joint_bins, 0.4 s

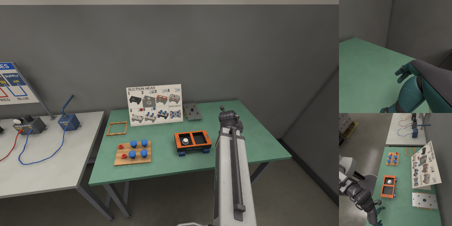R joints 21 95 20 -29 -64 83, 608 -281 985, 39 3 -92, 0 -100 -3, 76, tips 15 -1 123, 21 97 121, 5 82 123, -9 31 78, -18 32 70. Torso joints 622. Base. Camera 39 162 1612, 77 -7 -63, -9 -100 0

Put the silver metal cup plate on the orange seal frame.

128 128 128 128 128 128 255 128 128 128 128 129 128 128 132 128 128 128 128 128 128 128 128 128 128 128
